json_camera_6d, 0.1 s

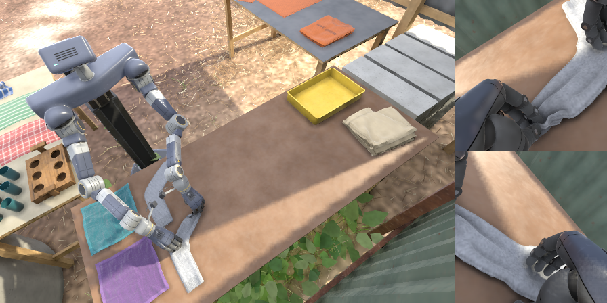R -252 416 1118, 23 53 81, 87 26 -41, 49, tips 15 15 125, 21 79 125, 4 79 125, -12 79 122, -28 81 109. L -165 295 1190, 6 61 79, -71 -54 46, 0, tips 18 -47 121, 24 -58 126, 4 -53 124, -12 -50 122, -28 -52 109. Base. Camera 1959, -9 -53 -84
{"right": {"position": [-0.252, 0.416, 1.118], "rotation": [0.431, -0.806, 0.406, 0.873, 0.258, -0.415], "gripper": 0.049, "thumb": [0.015, 0.015, 0.125], "index": [0.021, 0.079, 0.125], "middle": [0.004, 0.079, 0.125], "ring": [-0.012, 0.079, 0.122], "little": [-0.028, 0.081, 0.109]}, "left": {"position": [-0.165, 0.295, 1.190], "rotation": [-0.707, 0.584, -0.399, -0.705, -0.537, 0.464], "gripper": 0.000, "thumb": [0.018, -0.047, 0.121], "index": [0.024, -0.058, 0.126], "middle": [0.004, -0.053, 0.124], "ring": [-0.012, -0.050, 0.122], "little": [-0.028, -0.052, 0.109]}, "base": [0.000, 0.000, 0.000]}

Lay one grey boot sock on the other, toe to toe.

{"right": {"position": [-0.252, 0.419, 1.122], "rotation": [0.431, -0.806, 0.406, 0.872, 0.257, -0.416], "gripper": 0.033, "thumb": [0.016, 0.029, 0.123], "index": [0.021, 0.072, 0.125], "middle": [0.004, 0.075, 0.125], "ring": [-0.012, 0.078, 0.122], "little": [-0.028, 0.080, 0.109]}, "left": {"position": [-0.165, 0.298, 1.195], "rotation": [-0.704, 0.588, -0.398, -0.708, -0.540, 0.455], "gripper": 0.000, "thumb": [0.020, -0.075, 0.105], "index": [0.020, -0.034, 0.115], "middle": [0.005, -0.045, 0.120], "ring": [-0.012, -0.050, 0.122], "little": [-0.027, -0.052, 0.109]}, "base": [0.000, 0.000, 0.000]}
